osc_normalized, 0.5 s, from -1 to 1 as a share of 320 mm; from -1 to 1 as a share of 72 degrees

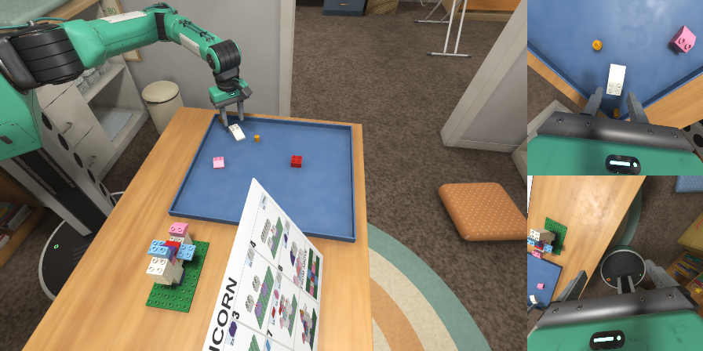R 498 10 1102, 0 0 -100, 0 -100 0, 110. L 191 626 843, -1 0 -100, -1 -100 0, 46. Base. Camera 865 385 1398, -57 29 -77, 49 87 -3

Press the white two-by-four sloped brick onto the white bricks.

[0.001, 0.000, 0.000, 0.000, 0.000, 0.000, -1.00, -0.002, 0.003, -0.034, -0.003, -0.001, 0.005, 0.17, 0.000, 0.000, 0.000]
